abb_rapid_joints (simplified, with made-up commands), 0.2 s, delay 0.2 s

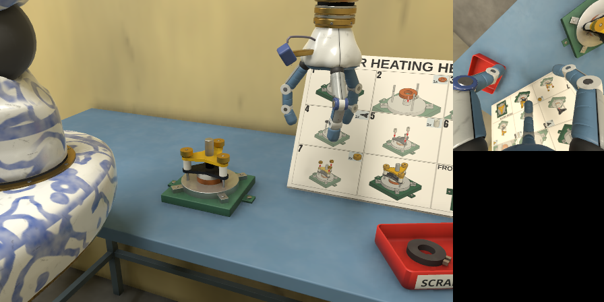R joints 55 28 3 100 -2 52 -77, 340 -373 198, -1 0 -100, 90 43 0, 89, tips 0 -53 146, 46 26 147, -45 26 147. Torso joints 585. Base. Camera -280 -458 404, 85 35 -39, 38 -92 0
MoveAbsJ [55.2,28.5,2.8,100.3,-2.0,51.5,-76.7], v10, fine, tool0;
g_MoveTo 89.2;
Set_thumb [0.0,-52.5,146.3];
Set_index [45.6,26.5,146.7];
Set_middle [-45.5,26.5,146.5];
Set_torso [585.0];
Set_base [0.0,0.0,0.0];

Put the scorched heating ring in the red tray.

Stop;
